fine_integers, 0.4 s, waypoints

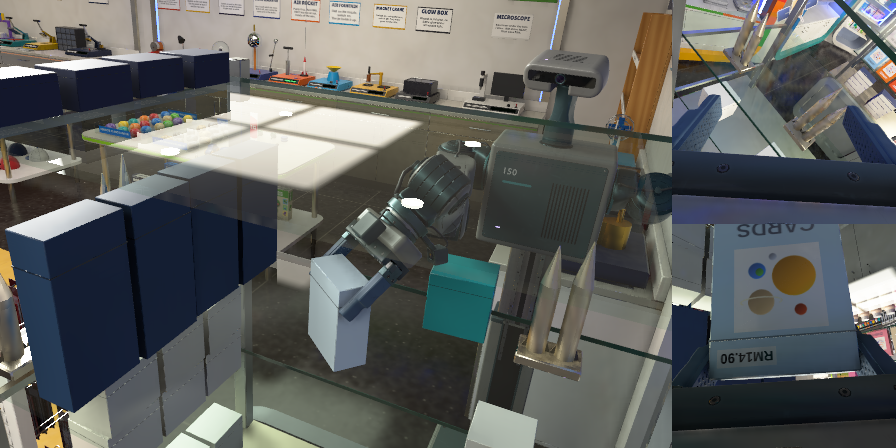R 909 -206 100, 56 -48 -67, 64 76 0, 97. L 503 695 274, 81 47 -36, 59 -69 42, 110. Camera 1505 61 486, -84 -38 -40, -43 90 5
90943,-20587,10040,7995,21964,-3587,9723,50346,69521,27391,-22550,-12297,-17577,11000

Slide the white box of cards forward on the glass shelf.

91003,-20623,11317,7988,22079,-3521,8384,50404,69540,27336,-22541,-12283,-17587,11000
